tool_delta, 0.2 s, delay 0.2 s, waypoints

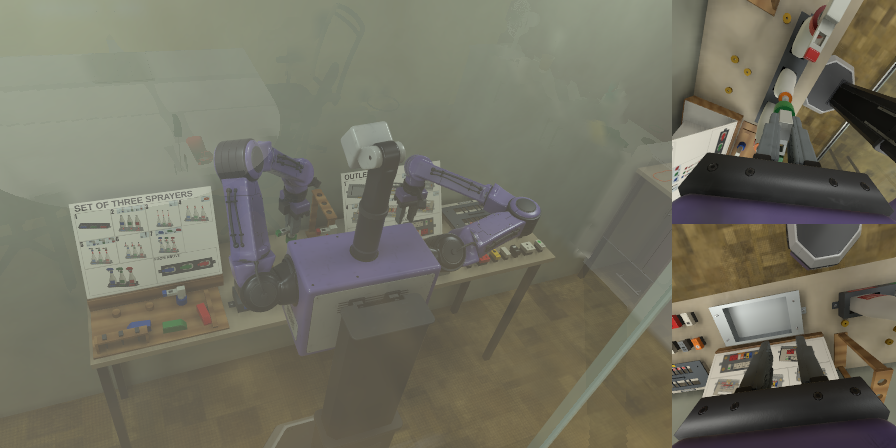R 365 1086 1323, 0 100 1, -93 0 -37, 34. L -6 1058 1193, 0 100 0, 60 0 -80, 16. Base. Camera 1361, 8 65 76, 99 -12 0

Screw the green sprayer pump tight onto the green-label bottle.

R500500500 L514500512500500500484 B500500500
